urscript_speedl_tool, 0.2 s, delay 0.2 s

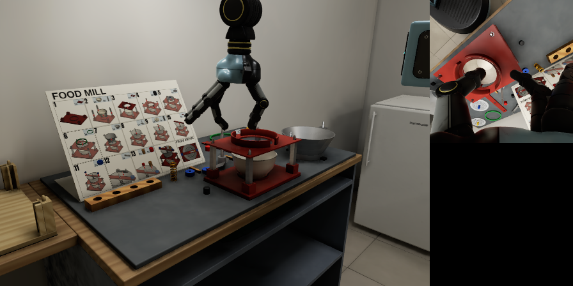R 56 197 840, -3 100 0, -99 -3 -10, 51, tips 0 -46 176, 30 125 157, 0 29 178, -30 123 158. Base. Camera 393, 0 29 96, 100 0 0

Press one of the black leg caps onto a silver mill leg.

speedl(in_tool([0.044, 0.055, 0.008, -0.01, -0.02, 0.63]), a=5)
rq_move(201)
set_thumb([0.000, 0.007, -0.002])
set_index([0.000, 0.000, 0.000])
set_middle([0.000, -0.011, -0.005])
set_ring([0.000, 0.000, 0.000])
set_base([0.000, 0.000, 0.00])
